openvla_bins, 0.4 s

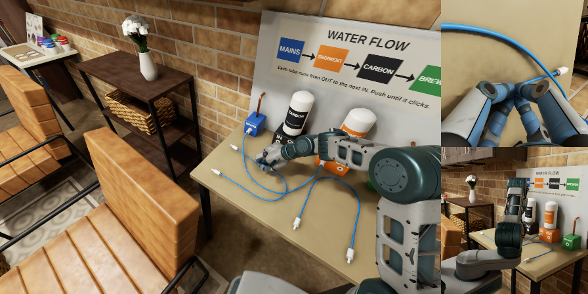R 178 64 821, -42 27 87, 9 -94 33, 0, tips 0 -9 159, 10 0 159, 0 8 160, -10 0 159. Base. Camera 657, 0 -70 -72

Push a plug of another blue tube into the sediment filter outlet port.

137 149 108 129 145 146 0 128 128 128 128 128 128 128 128 128 128 128 128 128 128 128
